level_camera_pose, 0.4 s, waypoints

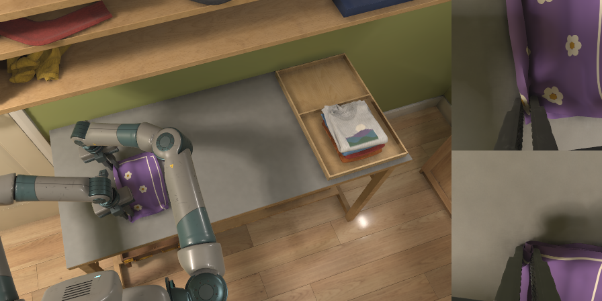R -447 1376 707, 13 99 4, 94 -13 32, 12. L -365 1376 507, 12 99 6, 90 -14 42, 11. Base. Camera 2191, -1 87 49, 100 1 0
R388844427513599504594487532012 L409844377512599506590486542011 B500500500

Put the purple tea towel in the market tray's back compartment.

R390844427513599505594486532005 L410844377513599506590486541004
